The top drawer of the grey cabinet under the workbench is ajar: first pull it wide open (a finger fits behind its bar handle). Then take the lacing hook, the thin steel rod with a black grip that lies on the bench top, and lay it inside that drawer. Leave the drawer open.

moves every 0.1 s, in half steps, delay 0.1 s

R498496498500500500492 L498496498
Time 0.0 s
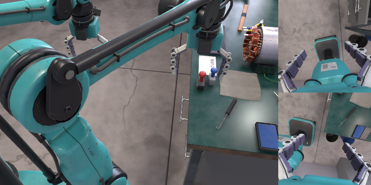C548 R539634390500600500599500483116e467561311 L455653431500600499599500483116e396563347

R491510513502500498500 L477498494
R481532538503500494481 L449498489
R472556563505498489500 L420498483
R465572583507498485487 L404496481
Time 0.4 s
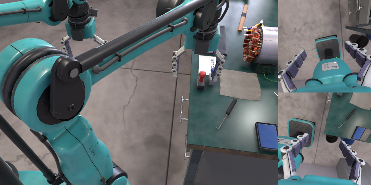C548 R538637393501600501599499483097e467561311 L451653430500600499598500483116e394562346

R462580594507498483500 L398496479
R461584598509498483487 L396498479
R461584598509498485500 L396498479
R461586598509498485488 L396498479
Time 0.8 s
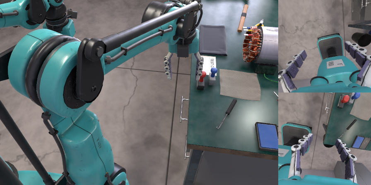C548 R532651409511599504598490484075e472561316 L434653427500600499598500483116e388561337

R463586598509498485500 L396498477
R463588598510498483487 L396498477
R465590596510498483500 L396498477
R468594593510498483486 L396498479
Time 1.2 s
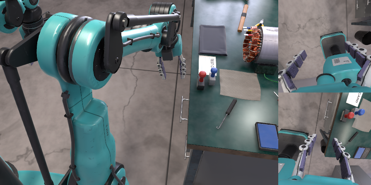C548 R526666425520598508597481484052e477562329 L417653424501600499598499483116e383561328

R476598589509498483500 L396498479
R484604584509498483495 L396496481
R493610575507498487500 L402496483
R500616568507498489500 L414496484
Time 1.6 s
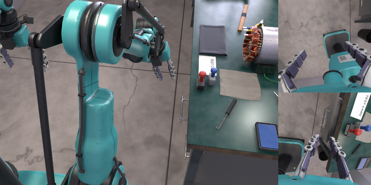C548 R523684440530595513595472484037e481566347 L400653421501600499598499483116e383561321

R509620559 L437498488
R517624553 L463498491
R524626546
R532626541
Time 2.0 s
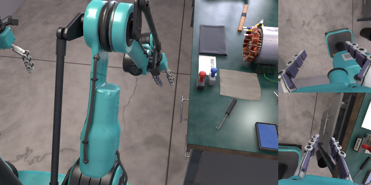C548 R524704451533593515594469484037e485577367 L390653420501600499598499483116e384562317

R539626533
R543624526
R544622522
R544618520
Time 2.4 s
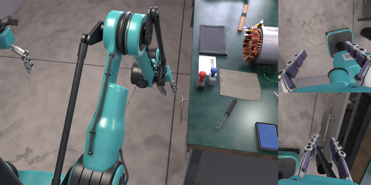C548 R531726456533593515594469484037e491592382 L390653420500600499598500483116e384562317

R542606516
R533588513
R523560508
R512532503
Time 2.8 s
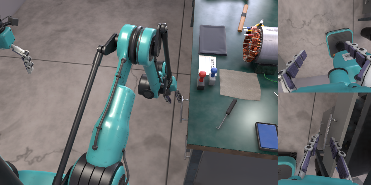C548 R537744459533593515594469484037e497608392 L390653420500600499598500483116e384562317

hold
hold
hold
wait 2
R498494500 L498496498
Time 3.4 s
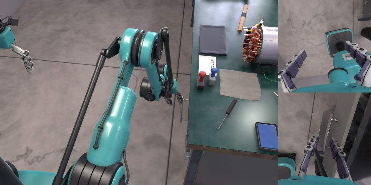C548 R539747460533593515594469484037e499612393 L390653420500600499598500483116e384562317

R498492500 L498494496
hold
R500494498
hold
hold
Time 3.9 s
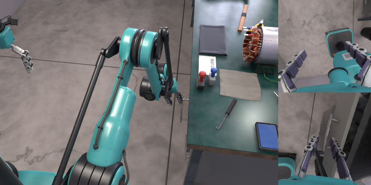C548 R538746460533593515594469484037e498612393 L390653419500600499598500483116e384562316

R514522501
R529546505
R537566507
R535570507 L500498500
R529564507
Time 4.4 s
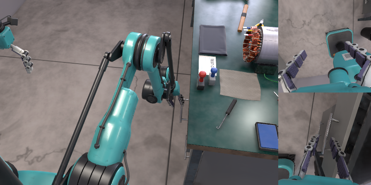C548 R542752461533593515594469484037e501618395 L390653419500600499598500483116e384562316

R523556508
R514536505
R508518501
hold
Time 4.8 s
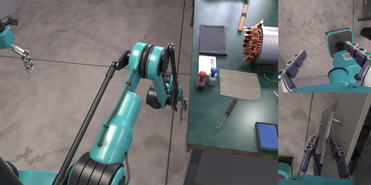C548 R546763462533593515594469484037e504628397 L390653420500600499599500483116e384562316

R500498498500500500464
hold
R500496500
hold
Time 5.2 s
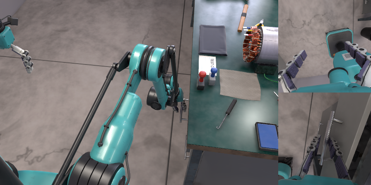C548 R547763462533593515594469484018e504629397 L390653419500600499598500483116e384562316

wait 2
R496498500
R480498504
R463498507
R435500510
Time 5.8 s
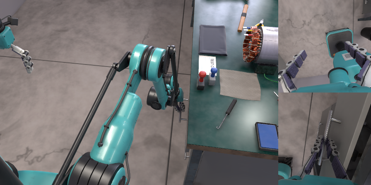C548 R547763462533593515594469484011e504629397 L390653419500600499598500483116e384562317

R415500514
R391500516
R377498519
R365498520
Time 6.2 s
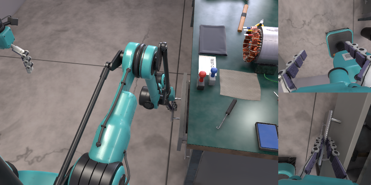C548 R535763464533593515594469484011e497628399 L390653419500600499599500483116e384562317

R361498523
R359498523
R358500523
R359500523
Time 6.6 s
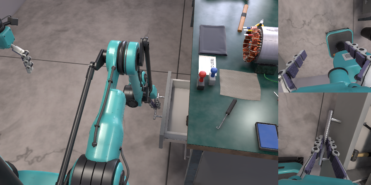C548 R514763467534593515594469484011e484628402 L390653419500600499598500483116e384562317

R359500523
R359500523
R361500523
R361500521
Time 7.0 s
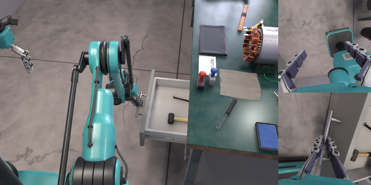C548 R491763471534593515594469484011e471629403 L390653419500600499598500483116e384562317

R365500520
R373500520
R383500517
R401500515
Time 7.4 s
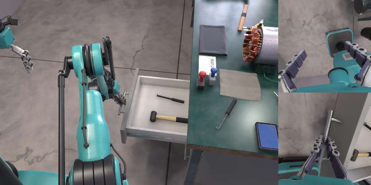C548 R470763475534593515594469484011e459631403 L389653419500600499598500483116e384562317

R421500511
R448500507
hold
hold
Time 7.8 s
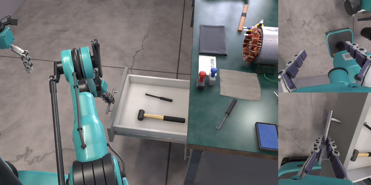C548 R456763477534593515594469484011e451633402 L389653419500600499598500483116e384562317

hold
hold
R496500498500500502519
hold
hold
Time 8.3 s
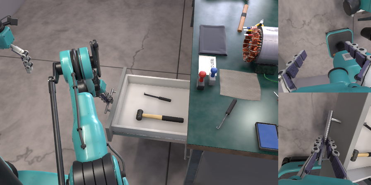C548 R455763477533593515594469484011e451634401 L389653419500600499599500483116e384562317

hold
hold
hold
R496478496
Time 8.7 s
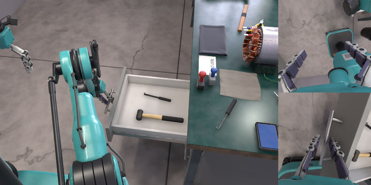C548 R455764477533593515594470484030e451634401 L389653419500600499599500483116e384562316

R485448491
R474412484
R468384479
R479372472500500500504
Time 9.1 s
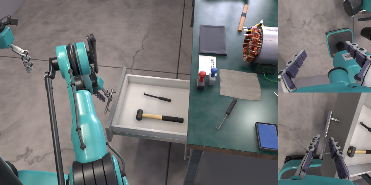C548 R452755476533593515594470484030e450628400 L389653420500600499598500483116e384562316

R505370465500504504500
R538378458499510508503
R572392453499514510500
R594404451497516512500
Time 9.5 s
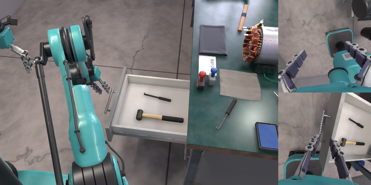C548 R453734470531594514594472481033e451609393 L389653420500600499598500483116e384562317

R606412450497516512500
R608416450497516512500
R610416450497516512500
R608418450497516512504
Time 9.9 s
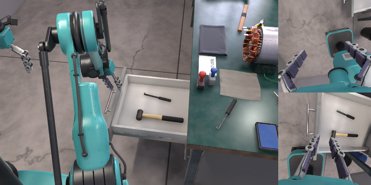C548 R470720462525596510594479473033e462593385 L389653420500600499599500483116e384562317

R610418450497516512500
R608420450497516510505
R608418450497516510500
R608418448497516510500
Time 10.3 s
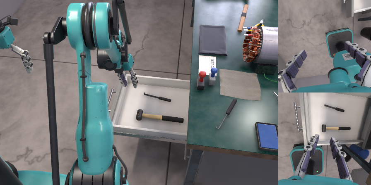C548 R488707454518598506592485465038e473582374 L389653419500600499599500483116e384562317

R610418448497516512500
R610418448497516512503
R610418450497516510500
R610422450499516510500
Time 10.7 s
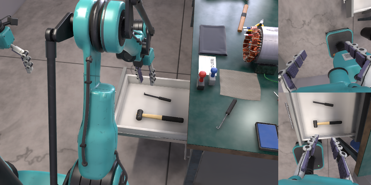C548 R506693446511599503590491457041e481574362 L390653419500600499598500483116e384562317

R612424448499516510500
R614432445497516512503
R618438445497516512500
R621450445497514510500
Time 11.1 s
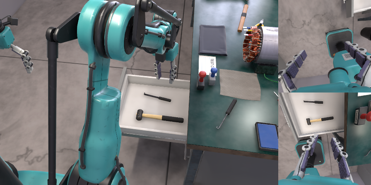C548 R525682438504600501586497449044e486569352 L390653419500600499598500483116e384562317

R625460442499512508500
R627474440498508504500
R627486442
R627498442500502500504
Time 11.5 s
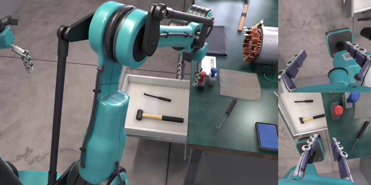C548 R546676428499600500583501444044e492569348 L390653419500600499598500483116e384562317

R627510442
R627518442500500498500
R623524443
R612524448498500498497
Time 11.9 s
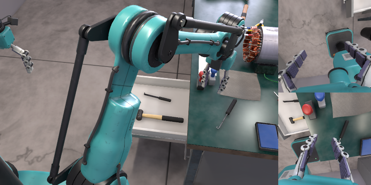C548 R567678419499600500582501443048e501571348 L390653419500600499598500483116e384562317

R592520455
R563512468500500498500
R534506481
R513500491
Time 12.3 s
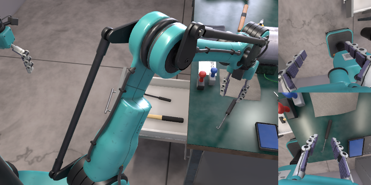C548 R582681412499600500582501443045e509575349 L390653419500600499599500483116e384562317

hold
hold
hold
hold
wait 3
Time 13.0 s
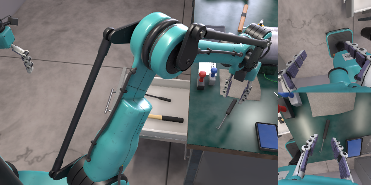C548 R583682412499600500582501443045e510576349 L390653419500600499598500483116e384562317

hold
R496496500
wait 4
R500522496
R502548496
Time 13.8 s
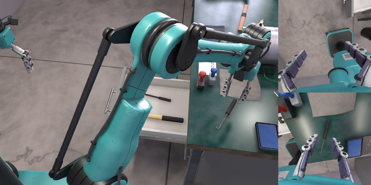C548 R583682412499600500582501443045e510576349 L390653419500600499599500483116e384562317

R504564496500498500500
R504564498
R502556498
R502546500
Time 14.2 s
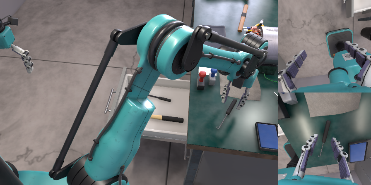C548 R583691411499600500583501444045e513579351 L390653419500600499598500483116e384562317

R500530500
hold
R498502498
R498496498500500500460
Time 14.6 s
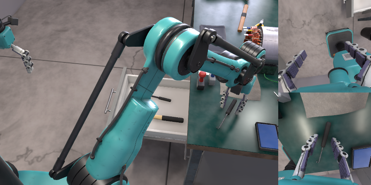C548 R584698412499600500583501444045e516581354 L390653419500600499598500483116e384562317

R498496498500500500460
R498496498500500500460
R498496498500500500471
hold
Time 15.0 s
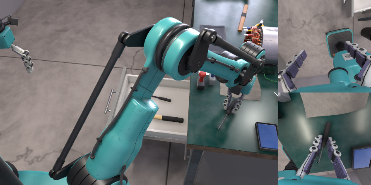C548 R584698411499600500583501444016e516582354 L390653419500600499598500483116e384562317

hold
R498492500
R498468500
R498440498
R498410498
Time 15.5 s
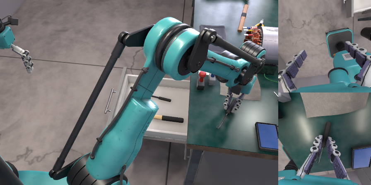C548 R584697412499600500583501444015e516581353 L390653419500600499598500483116e384562317

R496394498
R498394498
R498406498
R498436498
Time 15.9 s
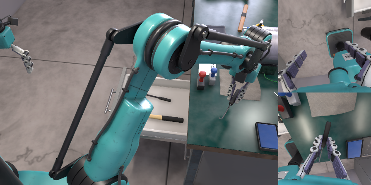C548 R583682412499600500583501444015e510576349 L390653419500600499599500483116e384562317

R498464498
hold
hold
hold
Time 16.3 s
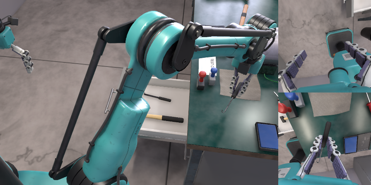C548 R583674411499600500583501444015e508574347 L390653419500600499598500483116e384562317

R474494520500512498500
R447490541500526498500
R422488565500538498500
R407486577500546500500
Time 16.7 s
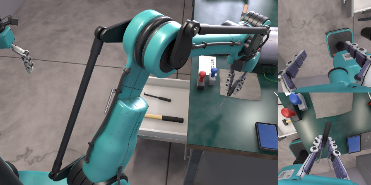C548 R579674416500600500578500437015e507573348 L390653419500600499599500483116e384562317

R399486582502548502500
R397486582502550502500
R395486584502550502500
R395486584500550500500
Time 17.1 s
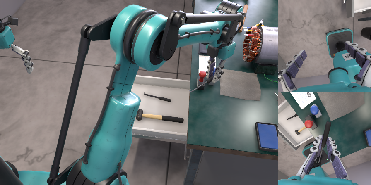C548 R563672429500600500558500418015e501572351 L390653419500600499598500483116e384562317

R395488584500550500500
R395488582500550500500
R397488582502550502500
R399488582502550502500
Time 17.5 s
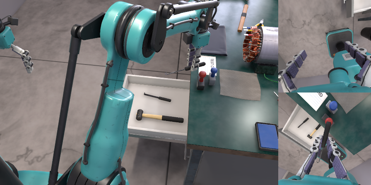C548 R546670443500600499532499405015e496573356 L390653419500600499598500483116e384562317

R405494577502550502500
R408504573502550500500
R416518566502550500500
R423534561502548500500
